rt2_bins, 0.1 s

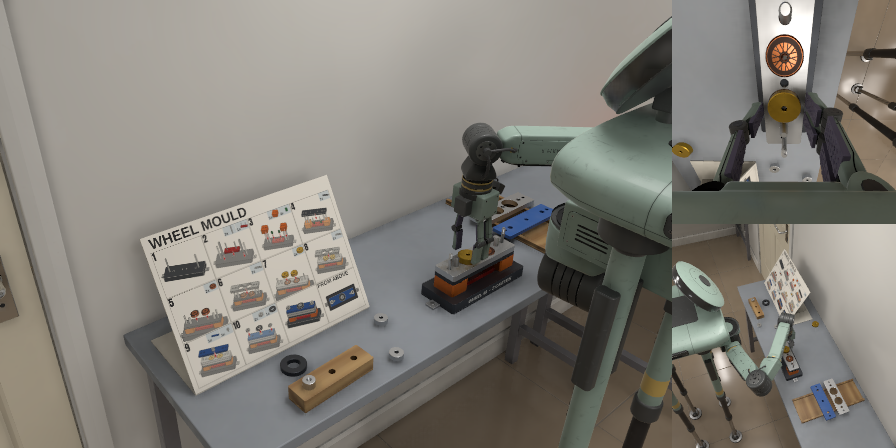R 524 -71 111, 1 0 -100, -100 -1 -1, 52. Base. Camera -223 896 865, 67 -54 -50, -62 -78 0

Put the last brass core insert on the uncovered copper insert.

0 133 131 141 129 129 128 144 128 128 128
